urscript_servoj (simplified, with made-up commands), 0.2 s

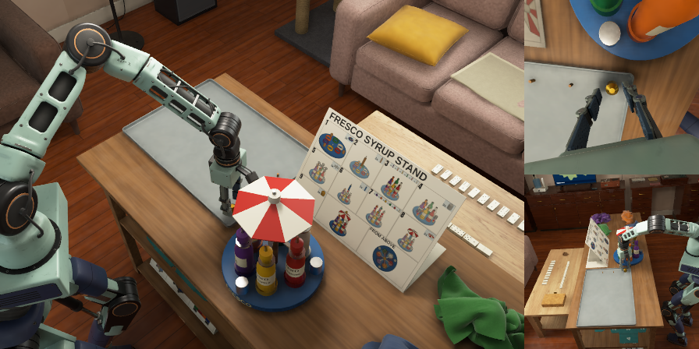R joints -54 63 -51 101 64 50 12, 511 147 52, 1 0 -100, -64 -77 0, 48. Torso joints 364. Base. Camera 376 -715 1184, 16 63 -76, 97 -26 -1
servoj([-0.9396, 1.1024, -0.8955, 1.7596, 1.1222, 0.8807, 0.2036])
rq_move(166)
set_torso([0.364])
set_base([0.000, 0.000, 0.0000])

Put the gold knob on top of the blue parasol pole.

servoj([-0.9303, 1.1341, -0.8790, 1.7517, 1.1571, 0.8640, 0.1847])
